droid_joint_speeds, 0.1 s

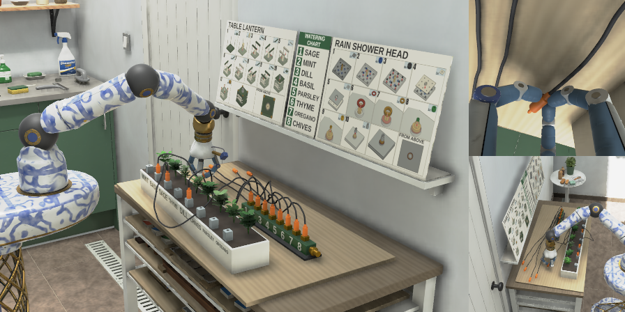R joints 34 60 50 86 137 -54 32, 597 2 886, 2 14 -99, -99 12 0, 6, tips 0 -16 132, 5 6 131, -7 7 131. Torso joints 577. Base. Camera -369 -1752 1623, 50 81 -31, 85 -53 0

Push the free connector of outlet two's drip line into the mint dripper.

[-0.04, -0.37, -0.19, 0.49, -0.28, 0.47, 0.46, 1.00, 0.000, 0.000, 0.000, 0.000, 0.000, 0.000, 0.000, 0.000, 0.000, 0.001, 0.000, 0.000, 0.00]
